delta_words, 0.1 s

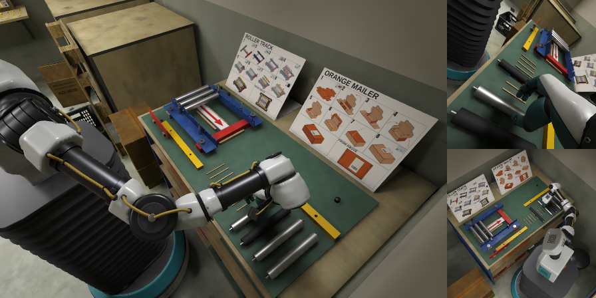R 59 685 389, 0 100 0, -57 0 82, 34, tips 15 22 124, 24 71 126, 7 72 125, -10 41 66, -22 39 59. Base. Camera 757, -5 73 68, 100 6 0

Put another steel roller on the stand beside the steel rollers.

R down 32 tipaway 0 close 1t500500500i500500500m501500500r500500500l501500500 B500500500
